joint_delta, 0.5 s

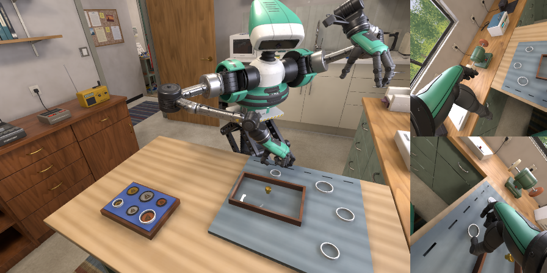R joints 115 84 -116 131 86 -43 -4, 417 -202 50, 0 0 -100, 64 77 0, 36, tips 16 12 112, 15 82 113, 7 44 74, -10 40 66, -22 39 59. L joints 124 27 -73 98 79 -102 68, 493 27 363, 0 0 -100, -100 0 0, 96, tips 15 12 123, 21 -106 124, 4 -106 125, -13 -107 122, -28 -104 102. Torso joints 196. Base. Camera 905 -671 564, -81 31 -49, 39 92 -8

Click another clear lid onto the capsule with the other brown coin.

R494499499487508506484501t500500500m500500500r500501499l500500500 B500500500
